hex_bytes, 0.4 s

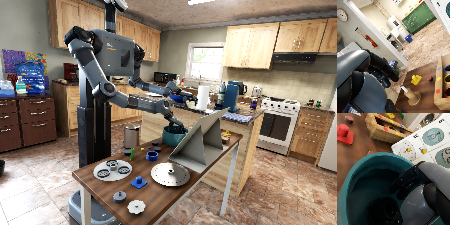R 83 402 1041, 1 100 0, 99 -1 15, 51, tips 16 12 123, 27 80 124, 6 80 125, -13 41 59. L 204 246 1292, 43 90 1, -90 43 12, 52, tips 17 -11 124, 26 -79 125, 6 -79 125, -13 -40 67. Camera 451, 2 24 97, 100 -9 0

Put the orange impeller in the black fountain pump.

5DF6CD4B676C7DE8E76DB8008008008008008008008008008027F283A7FE7FF803800800801A508007CF7FB80082F7FA80082E7FA800800800
